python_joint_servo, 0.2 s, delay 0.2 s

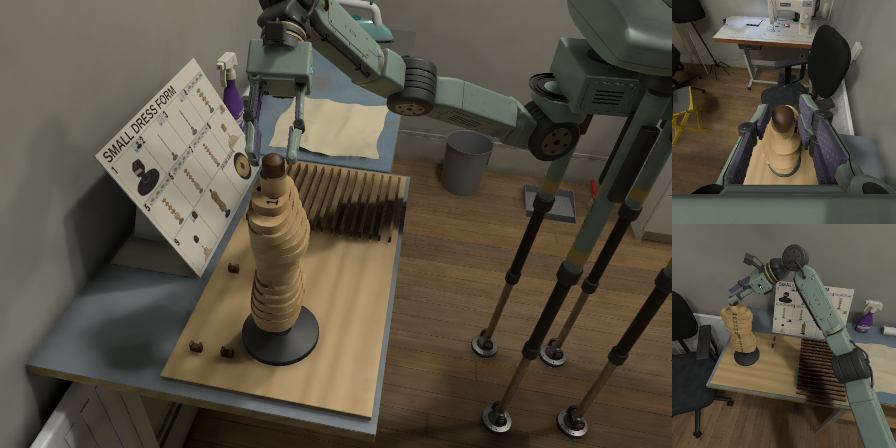R joints -13 106 -43 39 -83 85 -32, 756 495 390, -4 84 -55, 100 4 -1, 38. Torso joints 602. Base. Camera 643 1059 756, 3 -76 -65, -100 -8 4
arm.servo_j([-0.230, 1.850, -0.755, 0.676, -1.453, 1.478, -0.552])
arm.gripper.move(0.038)
torso.move(0.602)
base.move(0.000, 0.000, 0.000)

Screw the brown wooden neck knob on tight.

arm.servo_j([-0.286, 1.892, -0.745, 0.514, -1.423, 1.531, -0.699])
arm.gripper.move(0.027)
